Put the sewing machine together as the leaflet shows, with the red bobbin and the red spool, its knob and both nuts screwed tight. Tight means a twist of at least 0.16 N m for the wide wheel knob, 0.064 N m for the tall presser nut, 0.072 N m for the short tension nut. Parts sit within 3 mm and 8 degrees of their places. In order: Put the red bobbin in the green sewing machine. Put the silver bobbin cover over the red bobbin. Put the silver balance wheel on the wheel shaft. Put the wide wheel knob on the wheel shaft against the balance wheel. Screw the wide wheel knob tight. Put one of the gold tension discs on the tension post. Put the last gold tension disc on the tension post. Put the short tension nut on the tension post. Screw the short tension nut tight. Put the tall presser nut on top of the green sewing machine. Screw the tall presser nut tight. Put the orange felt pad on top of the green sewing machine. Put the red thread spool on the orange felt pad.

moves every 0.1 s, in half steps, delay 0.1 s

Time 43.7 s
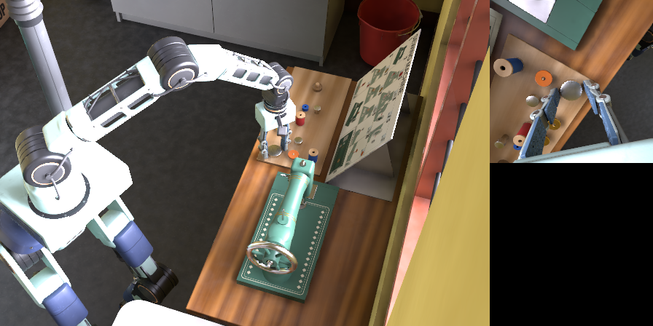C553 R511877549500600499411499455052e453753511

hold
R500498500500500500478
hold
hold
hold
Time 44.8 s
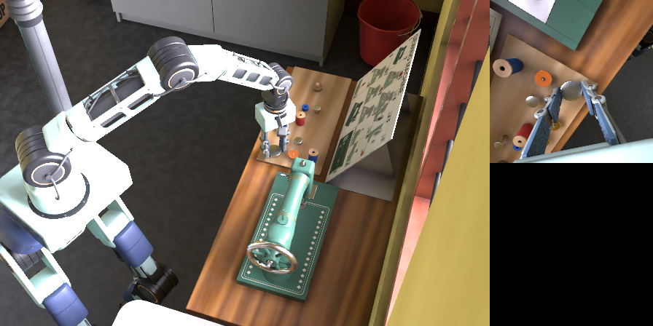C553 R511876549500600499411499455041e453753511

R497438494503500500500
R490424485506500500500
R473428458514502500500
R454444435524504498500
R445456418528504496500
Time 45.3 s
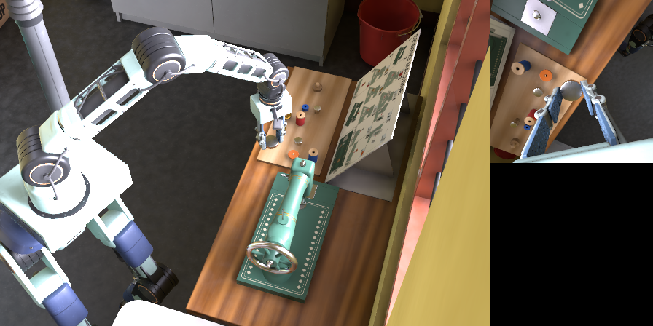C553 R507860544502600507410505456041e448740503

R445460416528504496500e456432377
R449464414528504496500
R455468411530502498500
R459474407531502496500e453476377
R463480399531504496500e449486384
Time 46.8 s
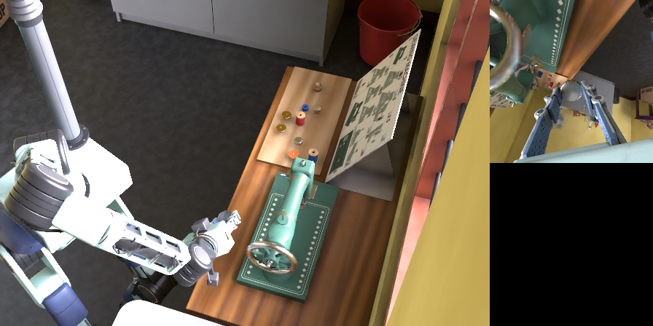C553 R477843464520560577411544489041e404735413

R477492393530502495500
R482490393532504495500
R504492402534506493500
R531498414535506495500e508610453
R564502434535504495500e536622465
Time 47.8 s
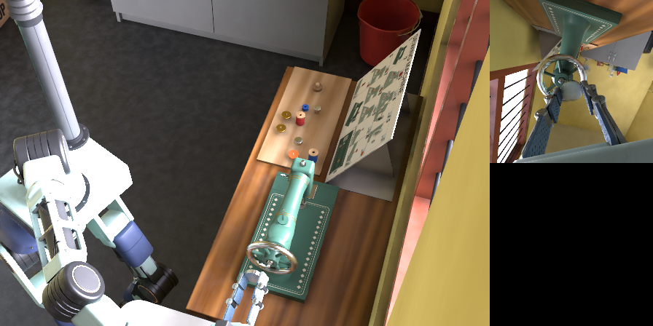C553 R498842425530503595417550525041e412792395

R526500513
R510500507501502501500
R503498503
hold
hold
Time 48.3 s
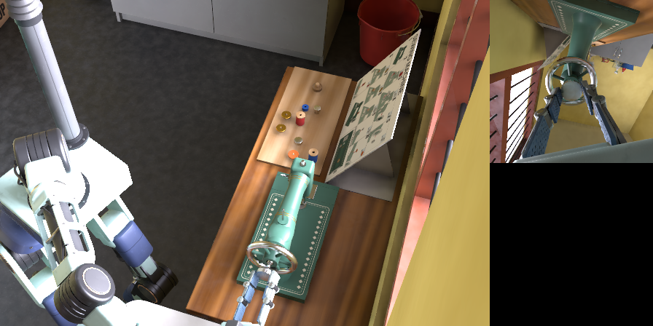C553 R501842426532501595418550527041e414794396

hold
R503500506
R505500513
R505500513501498499500
R505500510
R503500508500500500500
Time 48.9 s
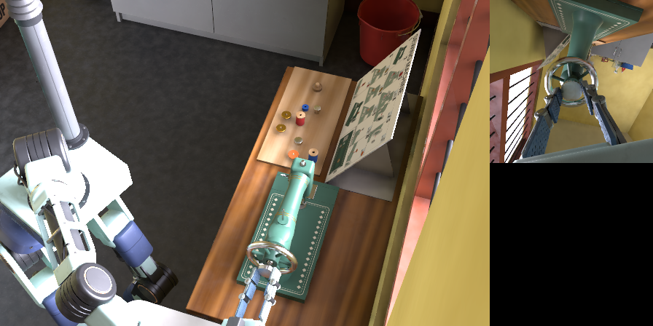C553 R502842428531501595418550526041e414794396

R503500508
R502500504
hold
hold
R500498506
R502498510
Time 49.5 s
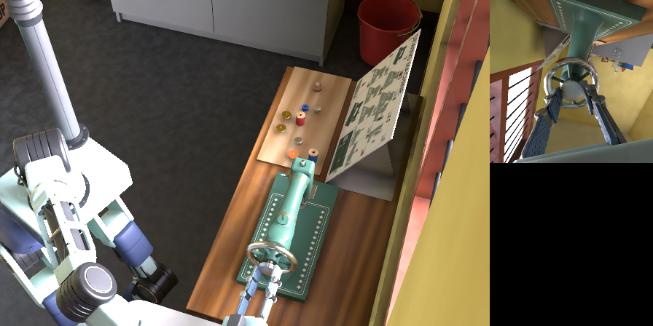C553 R502842430531501595418550527041e414793396

hold
hold
R500500503514500541500
R500500503528500581500
R500500503533500597500
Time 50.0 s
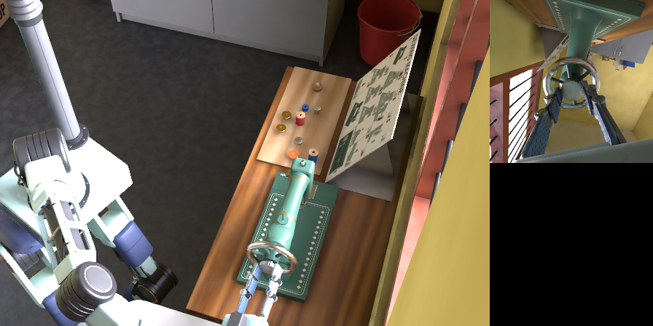C553 R502842431531501595412539529041e415792396

R502498504533500599500
R503498503533500599500
R501498501532500598500
R501498501532500598500
R501500501533500599500
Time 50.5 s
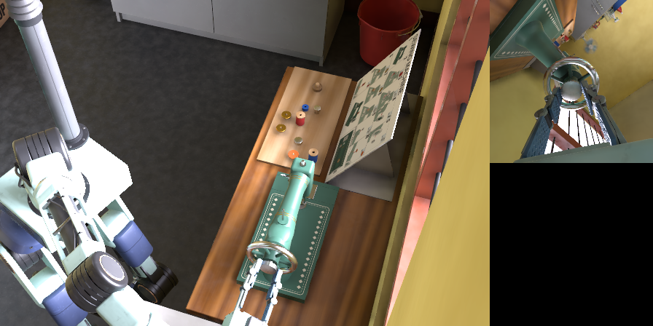C553 R502842431531500595425439525041e422787400

R503500503533500599500
R503500503530500594500
R503500503518500557500
R501500501506500522500
hold
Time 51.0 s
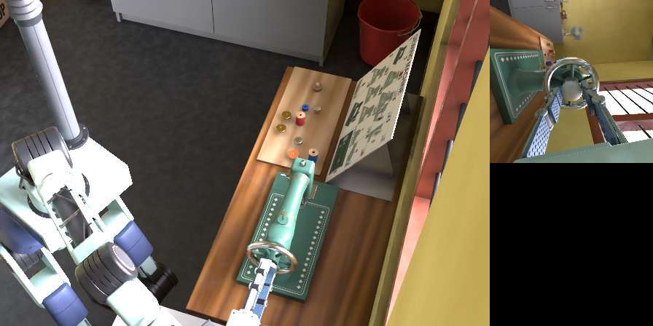C553 R502842431531500595484401506041e426785402

hold
R503500503499500501515
R503500503499500501510
hold
R500500500500500500500
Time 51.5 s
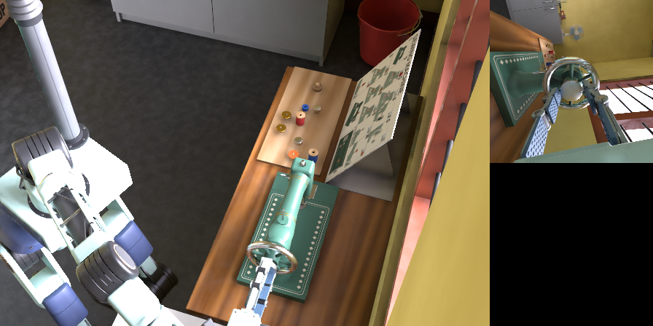C553 R503842431531501595486401505051e426784402

R499500499498500493500
R499502499486500457500
R500502500472500416500e481512488
R500500500467500398500
R499498499465500396500
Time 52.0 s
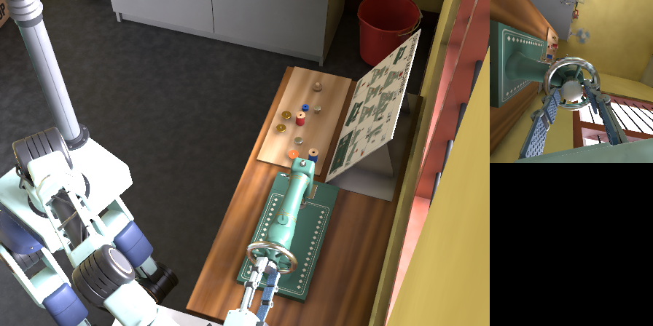C553 R502842431531500595439423520051e423787400

R500500497465500394500
R500500500465500394500
R500500500465500396500
R500500500465500394500e474522487
R500500500465500394500
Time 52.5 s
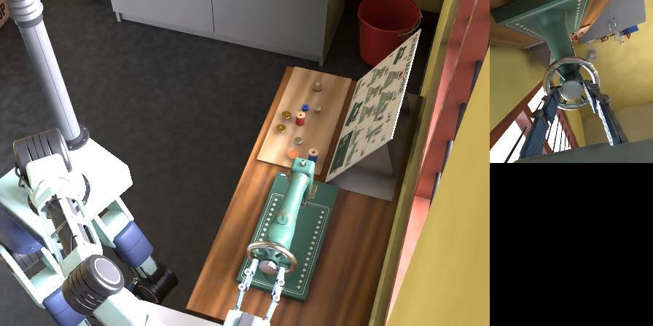C553 R502842431531501595405507531051e418790398

R501500499465500396500
R500500500465500396500
R499500499465500396500
R499500499465500396500
R500500500465500396500e477534492
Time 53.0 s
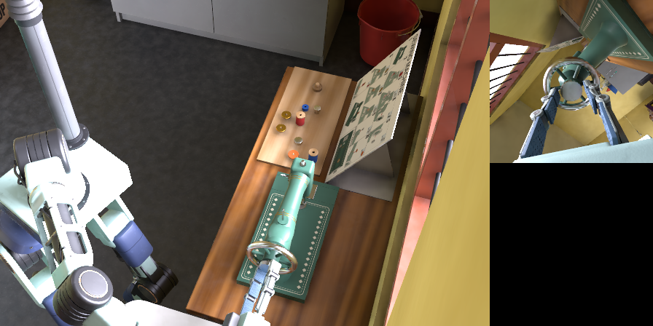C553 R502842431531501595458590513051e412796395

R500500500465500396500
R500500500465500396500
R499500501465498396500
R500500500465500396500
R500500500467500398500
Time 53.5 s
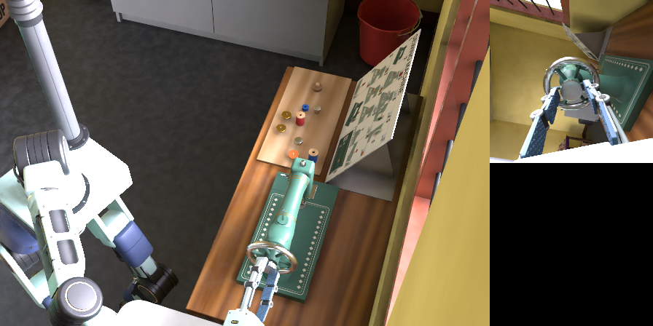C553 R502842431531501595552583482051e407804394

R500500500467500395500
R500500500467500398500
R500500500470500412500
R500500500483500445500
hold
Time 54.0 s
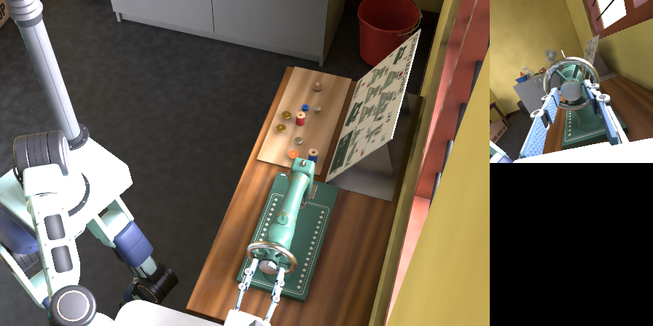C553 R503842431531501595595503469051e403813395

R500500500499500499500
R500500500499500501479
hold
hold
hold
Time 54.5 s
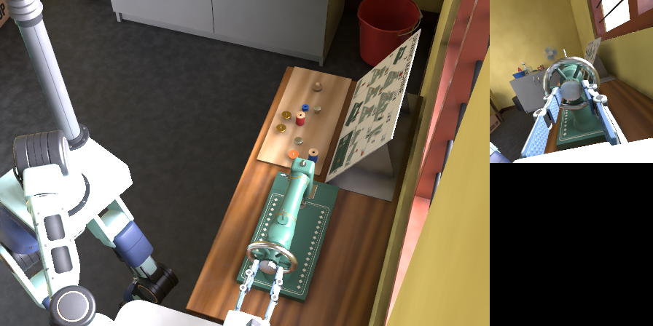C553 R503842431531501595595502469041e403813395

hold
hold
R500500500503500506500
R500500500514500541500e503494500
R500500500527500580500
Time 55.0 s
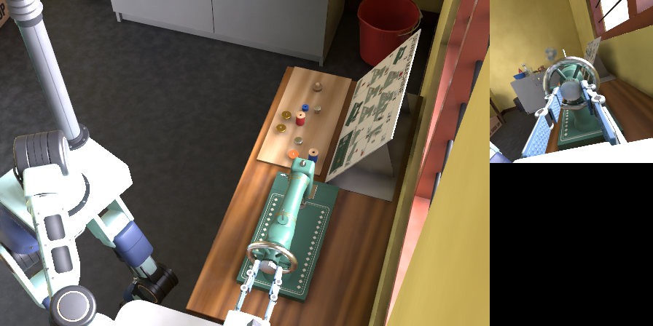C553 R503842431531501595594516469040e404813394

R500500500532500595500
R500500500532500598500
R500500500533500599500
R500500500532500598500
R500500500530500599500
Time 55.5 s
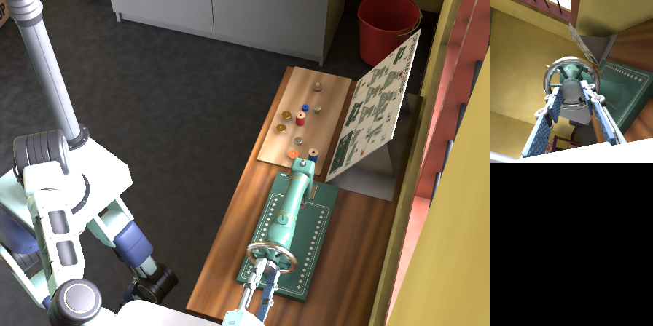C553 R502842431531500595541590487040e407804394

R500500500532498598500
R501500501532500601500e520476502
R501500501532500601500
R503500500532500601500
R501500499532500601500
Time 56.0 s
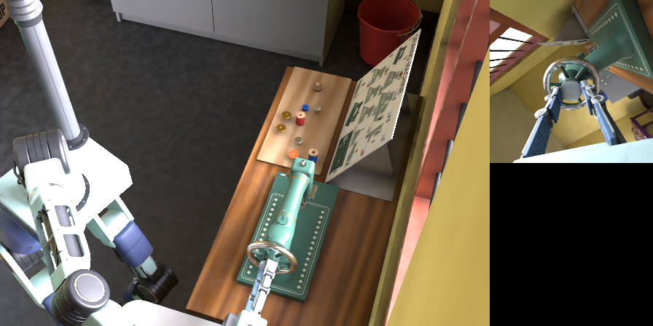C553 R502842431531500595460591513040e411798395

R501500499532500601500
R501502501530500599500
R501502501532500598500
R501502501532498601500
R500502500532498598500
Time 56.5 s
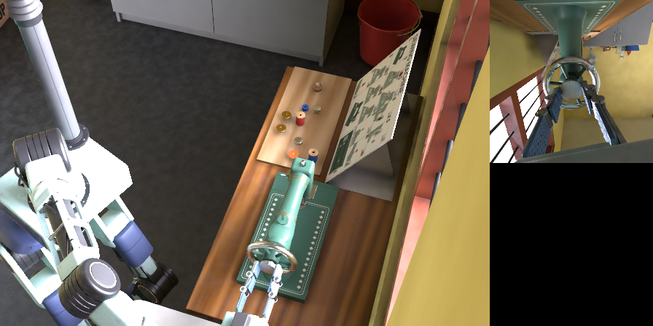C553 R502842431531500595406514531040e416791397

R500502500530500597500
R500502500532498601500
R500502500532498601500e517488511
R500502500532500598500
R500502500533500599500
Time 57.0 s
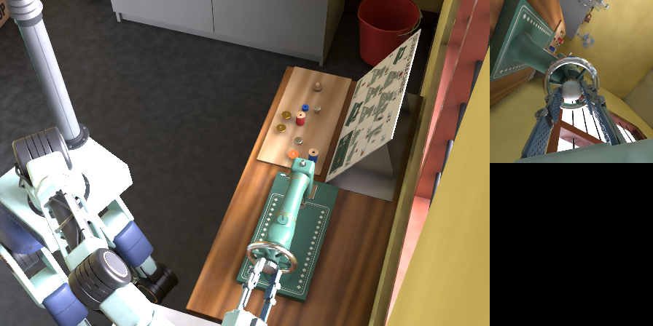C553 R503842431532500595443420519040e423786400

R500500500532500601500
R500500500529498592500
R500500500519498559500
R500500500506500520500
hold
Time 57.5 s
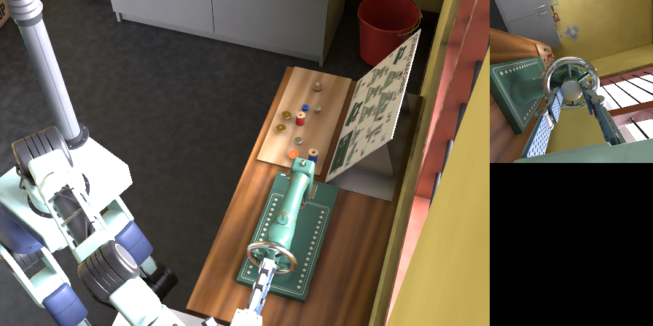C553 R503842431531500595502400500040e426784403

hold
R500500500500500500514
R500500500500500500511
hold
hold
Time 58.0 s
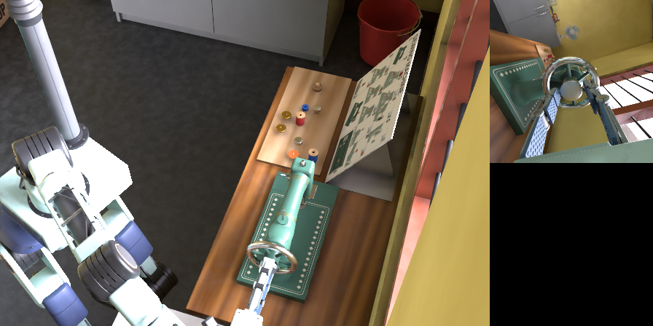C553 R503842431531500595503400499051e426784403

R500500500492500476500
R500500500477500434500
R500500500467500403500
R500500500465500396500
R500500500467500398500
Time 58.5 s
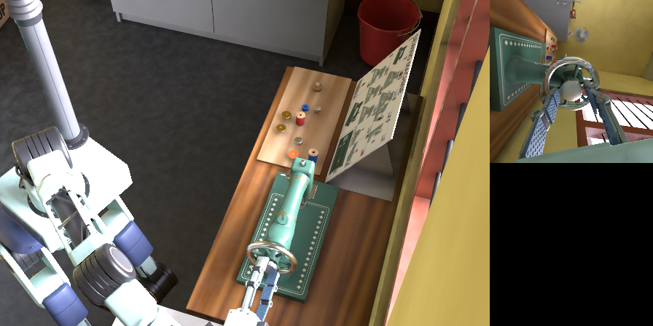C553 R503842431531501595452414516051e424785401

R500500500467500395500
R500500500465500394500e473520485
R499500499465500396500
R499500499465500396500
R500500500465500394500
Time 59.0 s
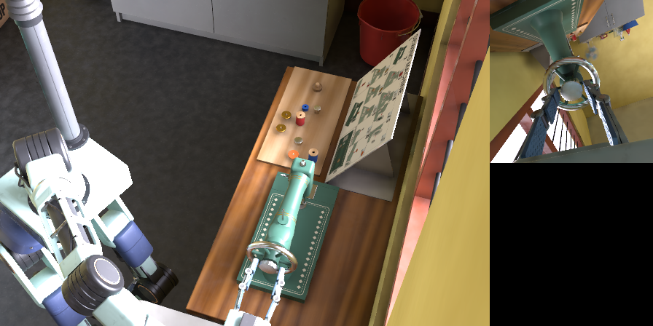C553 R502842431531500595405499531051e418790398

R500500500464500395500
R500500500465500396500
R500500500465500396500
R500502500465500394500
R500500500465498394500e477532495
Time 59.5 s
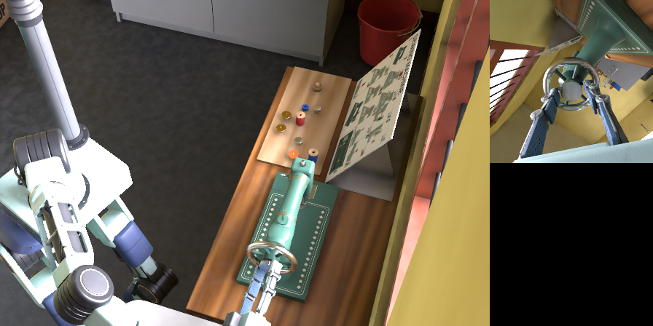C553 R503842431531501595452586515051e413795395

R500500500467500398500
R499500499467500395500
R499500499465500396500
R500500500465500396500
R500500500465500394500
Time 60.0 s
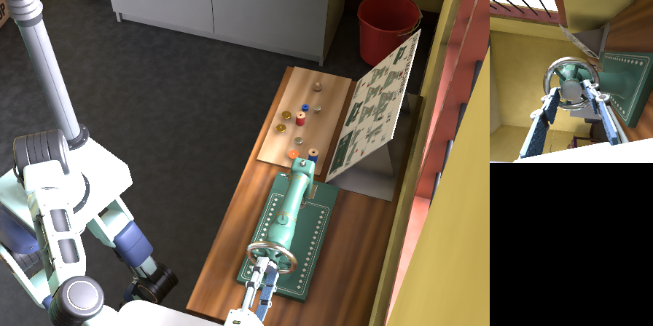C553 R502842431531501595554582482051e407805394

R500500500465500394500
R500500500465500396500e482538502
R500500500470500412500
R500500500480500440500
R500498500490500469500
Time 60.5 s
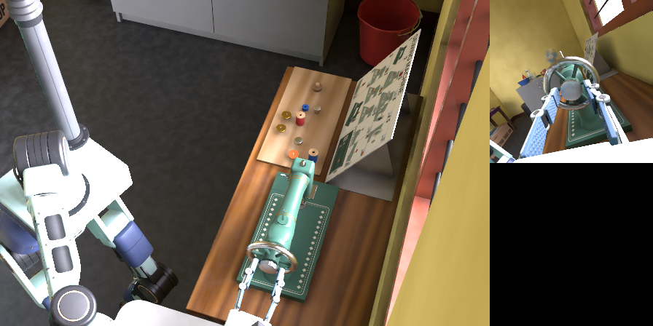C553 R503842431531501595594511469051e404813394

R500500500
hold
hold
R500500500500500500479
hold
hold
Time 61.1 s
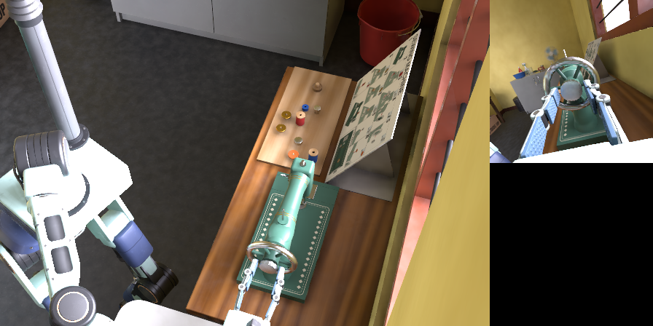C553 R503842431531501595595503469050e403814395

hold
hold
hold
R500500500508500524500
R500500500521500563500
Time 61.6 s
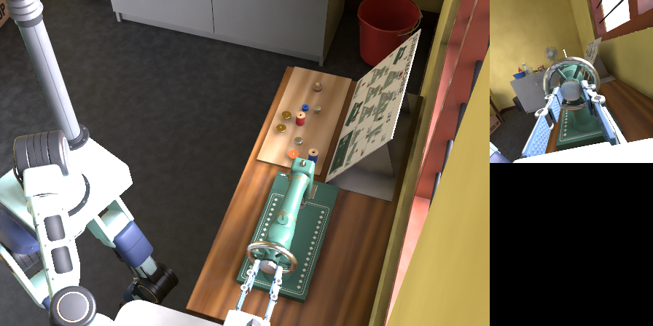C553 R503842431531501595595502469040e403814395

R500500500530500588500
R500500500532500598500
R500500500532500601500
R500500500532500598500
R500500500532500598500
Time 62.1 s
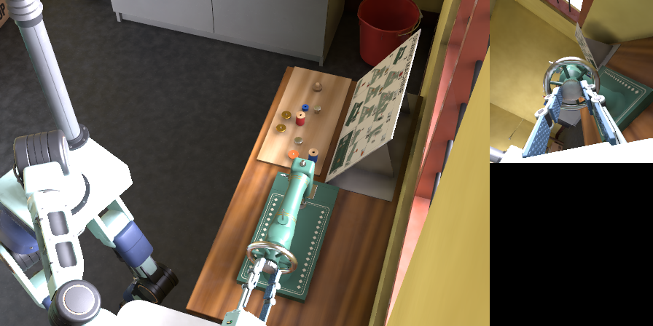C553 R502842431531500595556580481040e407804394

R500500500530500599500e513472501
R500500500532500601500
R501500501532500598500
R501500501532500598500
R500500500532500598500
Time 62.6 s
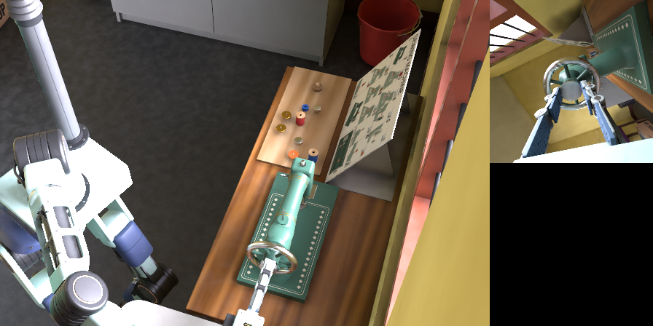C553 R502842431531500595477597508040e410799395

R500500500532500601500
R501500501532498601500
R501500501532498598500
R501500501530500599500
R501500501530500597500
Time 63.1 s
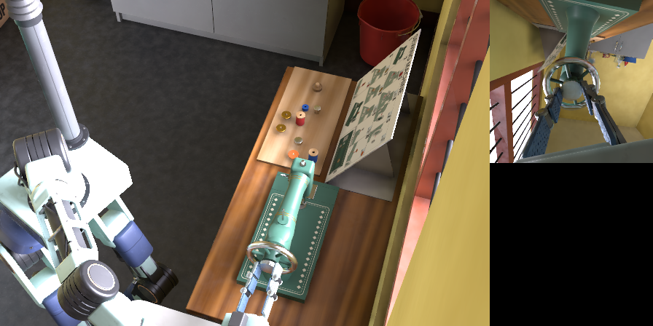C553 R502842431531500595410533530040e416792397

R500502500532498598500
R500502500532498598500
R501502501533498599500e516488512
R501500501532498598500
R501500501532498598500
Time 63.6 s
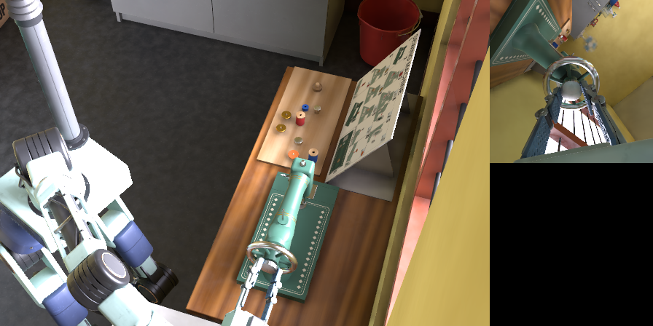C553 R503842431532500595424440525040e421787400

R501500501533498599500
R501500501533500599500
R501500501525500576500
R500500500511500535500
hold
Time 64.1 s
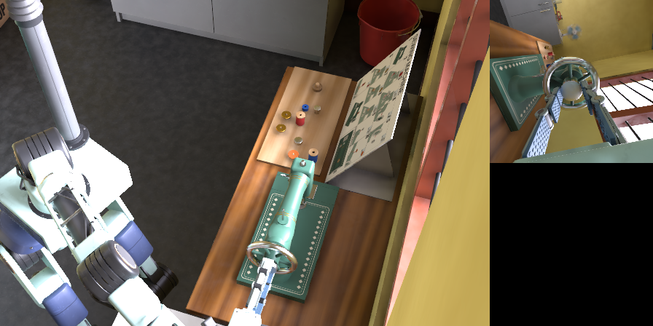C553 R503842431532500595501400500040e427784403

hold
R500500500500500500514
R500500500500500500511
hold
hold
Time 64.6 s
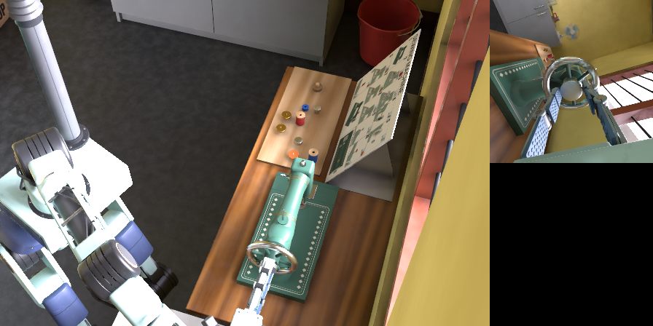C553 R503842431532500595503400499051e427784403

R500500500497500492500
R500500500486500457500
R500500500473498417500
R500502500465500399500
R500502500465500394500
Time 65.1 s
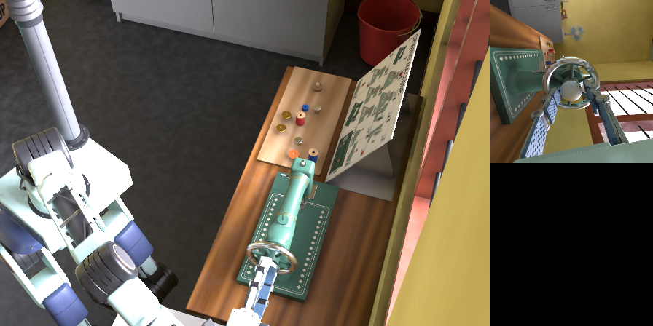C553 R503842431531500595462409513051e424785401

R499500501465500394500
R500500500465500396500e474518484
R500500500465500396500
R500500497465500396500
R500500500465500396500
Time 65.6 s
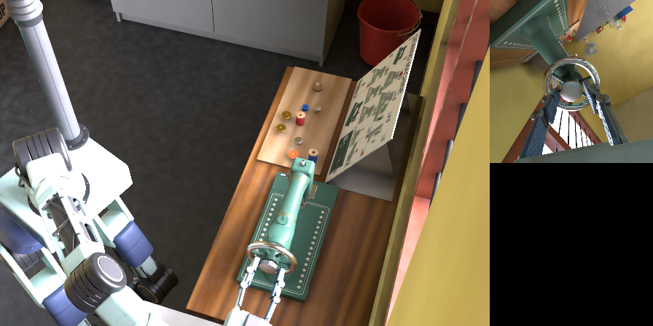C553 R503842431531501595407479530051e419789398

R500500500465500394500
R500500500465500394500
R500500500465500394500
R500498500465500396500
R500500500465500396500
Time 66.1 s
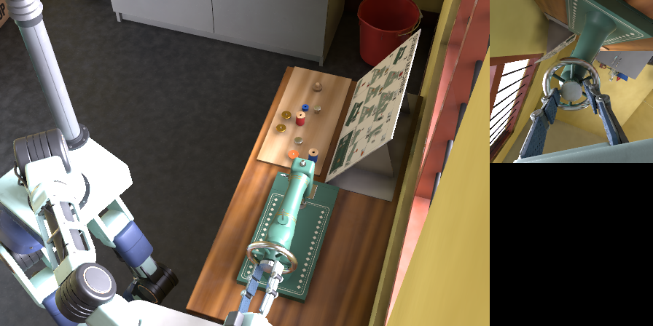C553 R503842431531501595443580518051e413796395

R499500499465500394500e477536492
R499500499465500396500
R500500500465500396500
R499500501465498396500
R500500500465500396500
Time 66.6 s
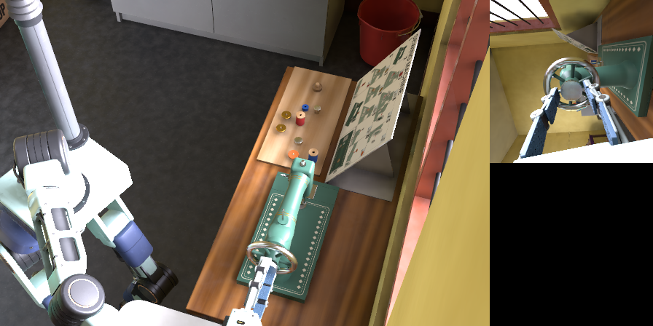C553 R503842431531501595528595490051e408802394

R500500500465500394500
R500500500465500396500
R501500499467500401500e483538503
R500500500476500429500
R500500500487500458500
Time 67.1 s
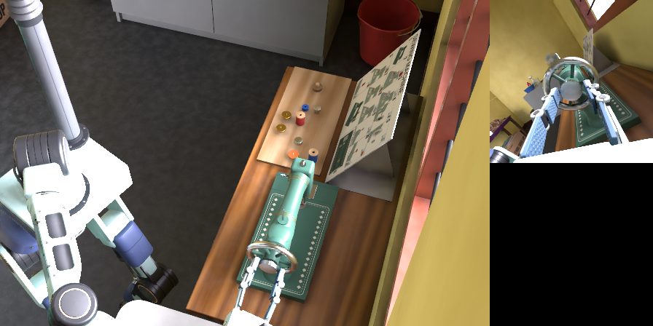C553 R503842431531501595594517469051e403813394

R500500500494500480500
hold
hold
R500500500500500500479
hold
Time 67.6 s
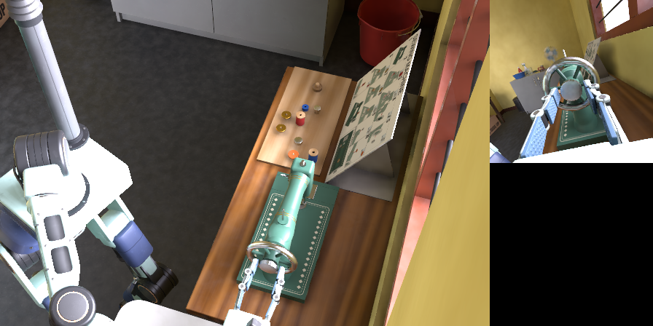C553 R503842431531501595595503469051e403814395

hold
hold
hold
hold
R500500500503500508500
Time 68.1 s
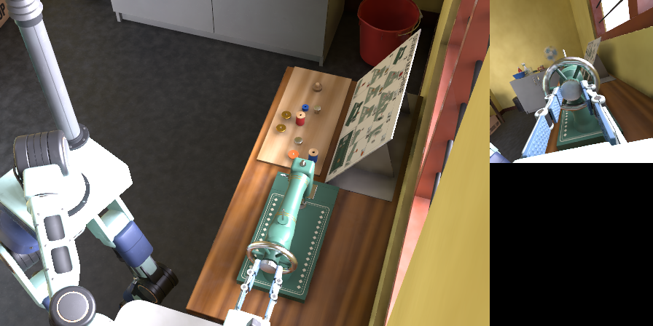C553 R503842431531501595595503469040e403814395

R500500500516500542500
R500500500525500578500
R500500500532500595500
R500500500532500598500
R500500500532500601500
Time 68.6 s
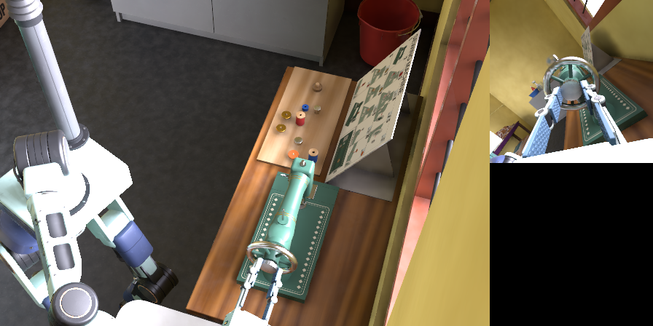C553 R503842431531500595581552473040e405809394

R500500500532500601500
R500500500532500601500
R500500500532500601500
R501500501532500598500e519474504
R501500501532500598500
